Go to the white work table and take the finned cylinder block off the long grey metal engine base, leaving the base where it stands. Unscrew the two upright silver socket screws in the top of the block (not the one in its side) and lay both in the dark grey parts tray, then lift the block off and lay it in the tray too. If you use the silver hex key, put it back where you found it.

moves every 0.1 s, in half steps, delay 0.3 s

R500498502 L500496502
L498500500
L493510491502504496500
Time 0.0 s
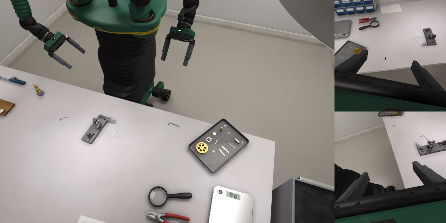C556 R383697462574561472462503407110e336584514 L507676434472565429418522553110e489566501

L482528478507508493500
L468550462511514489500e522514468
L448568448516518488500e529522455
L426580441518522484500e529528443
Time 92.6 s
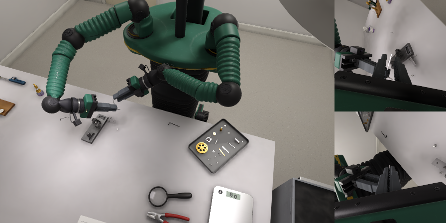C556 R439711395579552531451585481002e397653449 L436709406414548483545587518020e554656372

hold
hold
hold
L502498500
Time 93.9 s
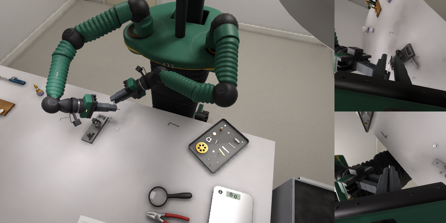C556 R439711395579553531451585481002e397653449 L434710406414548483545587518020e553656372

hold
hold
hold
R504496501498500502520 L504496503500500502500
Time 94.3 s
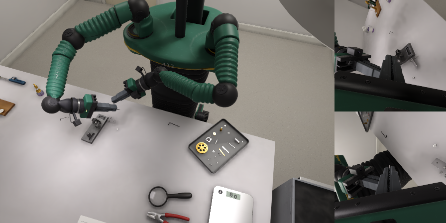C556 R439711395579553531451585481002e397653449 L434710405414548483545587518002e553656372

hold
hold
hold
R490490498
R473478491
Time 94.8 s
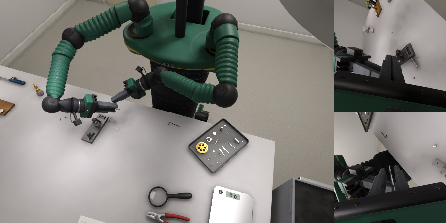C556 R439711395579553531450585481022e396653449 L434710406414547483545588518002e553656372

R455474488492500499500
R443482490480498498500
R437500499465494500505 L497506491507494493500
R438516507451492499500 L492520476519480483500e471490501
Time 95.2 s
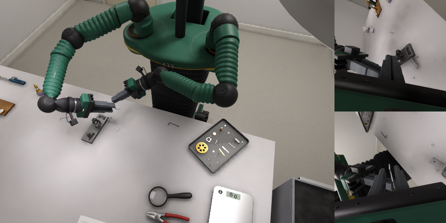C556 R434708393579554530451584479022e397652447 L434710406414547483545588518002e553656372

R439526511443492500506 L490532466529470475500e457484502
R441530514441492500500 L488534463532468471500e453482504
R441528514441492500503 L488534463532468471500
R443528514441492500500 L490532466531466473500
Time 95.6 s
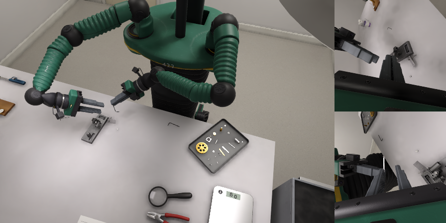C556 R422710394579559518453576455031e395652452 L433713402419556480549582530002e551655372

R443528512441492500504 L492532466531466473500
R445526514441492500500 L492532466532468471500
R445526512441492500503 L492532468532468471500
R443526514441492500500 L491530468531466473500
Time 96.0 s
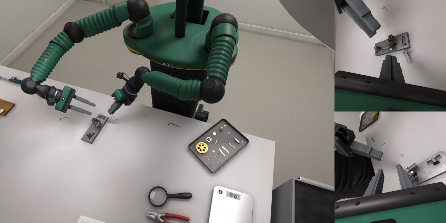C556 R409717396579562496457550425038e392657466 L430721394438575478553561560002e541652374

R457530511449492499500 L491530468531466473500e442514526
R483538503461494501500 L491530470531468473500e439520532
R507542495475496502500 L491534472531468473500
R522538492 L491538470529468475500
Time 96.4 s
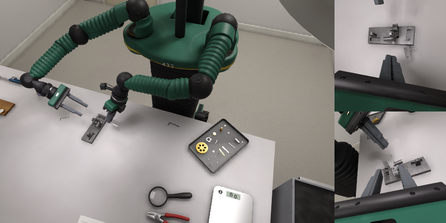C556 R395724399580553473463510408041e394667471 L427730386463592487543530585002e527651378

R523526494 L494540477524474480500
L498542487512484488500
R506498501500500500500 L503540494503492494500
L503532496
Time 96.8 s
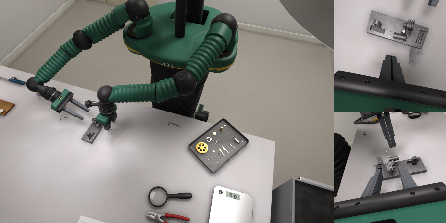C556 R398732398581550469464500407041e397672470 L424738381482598502527503596002e513656388

L503522496
L502512500500500502500
L502504500
L504500501
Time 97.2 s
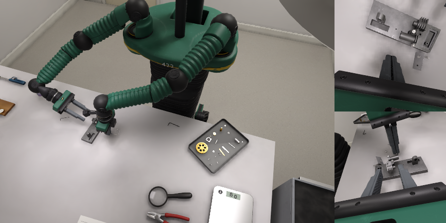C556 R398733398581550469464500407041e397672470 L424745380485599503524500597002e510658392

L504498501500500500514
hold
hold
hold
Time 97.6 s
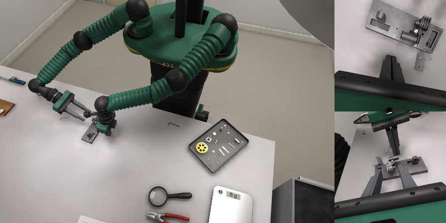C556 R398733398581550469464500407041e397672470 L424747380484599503524500597003e510660392

L504488503
L504472503
L504458501
L506452501501502504500
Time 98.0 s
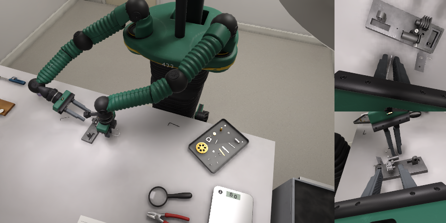C556 R398733397581550469464500407041e397672470 L424747380485599504524500597016e509660392

L516450503503504509500
L528448503505506517500
L538448503510510524500
L544450502511512528500
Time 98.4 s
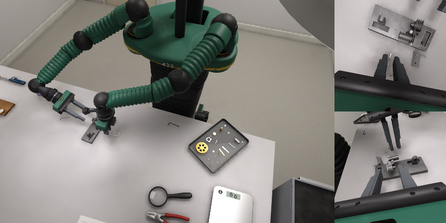C556 R398733398581550469464500407041e397672470 L425739380483598504525500597016e512656389

L546452502511512528497e604520464
L546452504511512528497
L546452504511514530500
L546454504511514530500
